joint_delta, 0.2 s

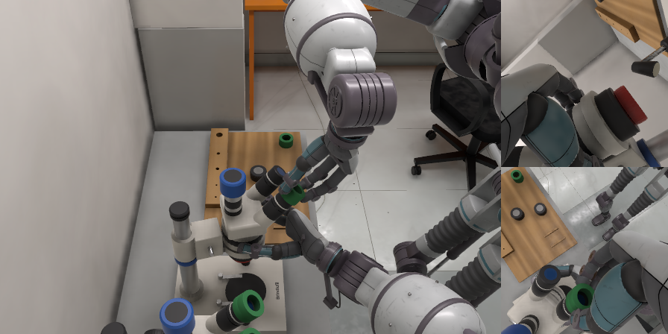R joints 132 0 -93 103 -75 92 78, 525 226 1201, 66 13 -74, -65 -41 -64, 35, tips 22 29 154, 34 84 155, 9 84 154. L joints 103 77 -119 132 102 37 -129, 621 214 1066, 99 -4 10, 4 100 0, 81, tips 21 -7 153, 34 -109 155, 9 -109 155. Torso joints 497. Base. Camera 618 868 1893, 0 -71 -70, -100 1 0

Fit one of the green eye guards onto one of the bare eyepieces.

R500500499500499499500485t501512498i499493498m500495498 L500500500500501500500485t502473498i499513500m499513498 B500500500
